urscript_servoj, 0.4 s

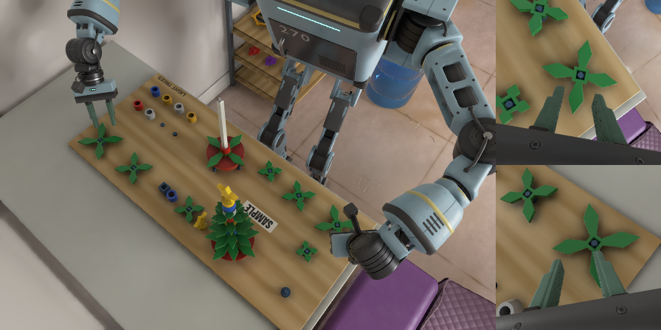R joints 125 75 -120 91 -67 39 -38, 543 -446 69, 41 35 -84, 65 -76 -1, 40. L joints 114 45 -107 70 122 -89 55, 509 308 68, -42 -31 -85, -58 82 -1, 37. Torso joints 409. Base. Camera 924 277 1007, -43 -26 -86, -51 86 -1
servoj([2.1754, 1.3034, -2.1027, 1.5905, -1.1630, 0.6886, -0.6626]) # right
rq_move(163) # right
servoj([1.9899, 0.7822, -1.8737, 1.2176, 2.1341, -1.5446, 0.9556]) # left
rq_move(168) # left
set_torso([0.409])
set_base([0.000, 0.000, 0.0000])

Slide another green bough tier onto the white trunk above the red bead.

servoj([2.1647, 1.3027, -2.0975, 1.5351, -1.1723, 0.6916, -0.6191]) # right
